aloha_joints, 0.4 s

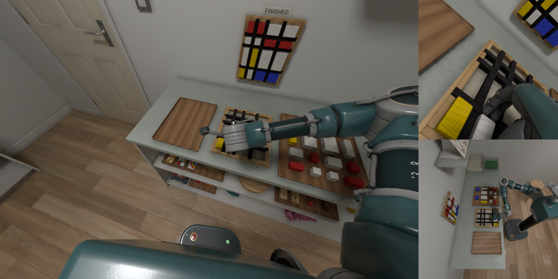R joints 96 33 -117 124 43 -80 113, 472 -45 44, 1 -1 -100, 99 -16 1, 54, tips 16 12 124, 24 81 125, 7 81 125, -10 43 56, -22 42 51. Torso joints 644. Base. Camera 125 6 555, 58 7 -81, 12 -99 0
[1.674, 0.569, -2.047, 2.170, 0.748, -1.388, 1.970, 0.57, 0.016, 0.012, 0.124, 0.024, 0.081, 0.125, 0.007, 0.081, 0.125, -0.010, 0.043, 0.056, -0.022, 0.042, 0.051, 0.644, 0.000, 0.000, 0.000]

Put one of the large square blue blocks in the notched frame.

[1.706, 0.596, -2.025, 2.186, 0.787, -1.392, 1.937, 0.61, 0.016, 0.010, 0.124, 0.024, 0.084, 0.125, 0.007, 0.083, 0.125, -0.010, 0.040, 0.060, -0.021, 0.041, 0.055, 0.644, 0.000, 0.000, 0.000]
